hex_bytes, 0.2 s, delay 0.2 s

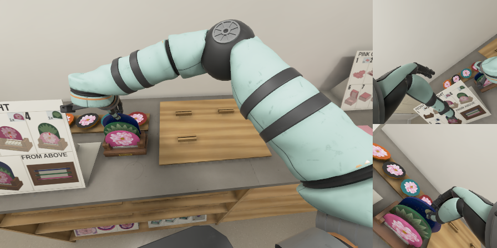R -226 371 376, -1 100 2, -13 -2 99, 3, tips 13 31 105, 17 47 105, 4 47 106. L -340 47 233, 0 100 0, 31 0 -95, 81, tips 13 10 103, 18 -89 104, 3 -90 105. Base. Head -18 42. Camera 542, 2 74 68, 100 -3 0

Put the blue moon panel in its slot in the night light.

7FE7D6669800800800B427FF78780280088980C7F9876805800800800800800800000800800800800800800800800800800800800800800
